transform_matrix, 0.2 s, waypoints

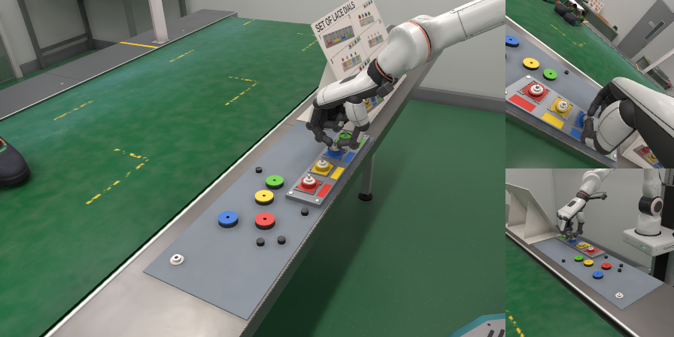R 632 73 31, 4 0 -100, 99 16 4, 0, tips 25 50 155, 26 79 157, 9 62 99, -14 58 88, -31 57 80. Camera 183 839 551, 57 -61 -55, -76 -65 -6
matrix: -0.160 0.986 0.037 0.632 0.987 0.160 0.005 0.073 -0.001 0.037 -0.999 0.031; gripper: 0.000; thumb: 0.025 0.050 0.155; index: 0.026 0.079 0.157; middle: 0.009 0.062 0.099; ring: -0.014 0.058 0.088; little: -0.031 0.057 0.080

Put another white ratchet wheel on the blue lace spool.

matrix: -0.160 0.986 0.038 0.633 0.987 0.160 0.005 0.074 -0.001 0.039 -0.999 0.027; thumb: 0.025 0.051 0.154; index: 0.027 0.077 0.156; ring: -0.014 0.059 0.088; little: -0.030 0.057 0.080
